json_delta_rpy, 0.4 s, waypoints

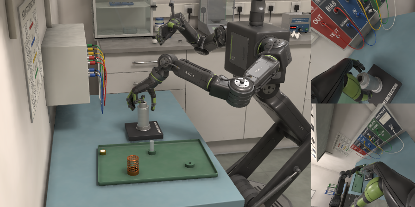R 354 -203 1145, -1 100 -6, 96 -1 -27, 96, tips 15 -12 123, 21 106 124, 4 106 125, -13 107 122, -28 104 102. L 587 129 916, 0 1 -100, -89 45 0, 65, tips 15 -7 125, 24 -86 126, 6 -86 125, -10 -40 65, -21 -39 59. Base. Camera 987 1615 1519, -27 -89 -36, -96 29 0

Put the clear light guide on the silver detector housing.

{"right": {"position": {"x": -0.2, "y": 0.1, "z": 0.1}, "rotation": {"roll": 0.0, "pitch": -0.1, "yaw": 0.0}}, "left": {"position": {"x": 0.9, "y": 0.0, "z": 26.0}, "rotation": {"roll": -0.9, "pitch": -0.6, "yaw": 22.6}, "thumb": {"thumb_x": -0.2, "thumb_y": -0.2, "thumb_z": 0.0}, "index": {"index_x": -0.1, "index_y": 0.2, "index_z": 0.0}, "middle": {"middle_x": 0.0, "middle_y": 0.2, "middle_z": 0.0}, "ring": {"ring_x": 0.0, "ring_y": -0.1, "ring_z": 0.9}, "little": {"little_x": 0.2, "little_y": 0.0, "little_z": 0.3}}, "base": {"forward": 0.1, "left": 0.0, "turn_left": 0.0}}
